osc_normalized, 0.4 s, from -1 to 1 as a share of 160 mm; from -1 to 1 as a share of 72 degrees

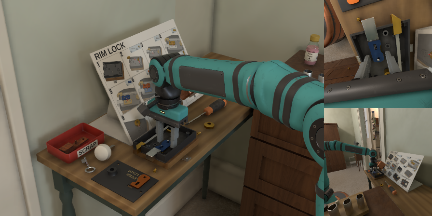R 700 87 48, 0 0 -100, 87 49 0, 38. Base. Camera -200 497 725, 79 -35 -50, -40 -92 1

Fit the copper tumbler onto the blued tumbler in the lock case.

[-0.074, 0.090, 0.200, 0.000, 0.000, 0.000, 0.30, 0.000, 0.000, 0.000]
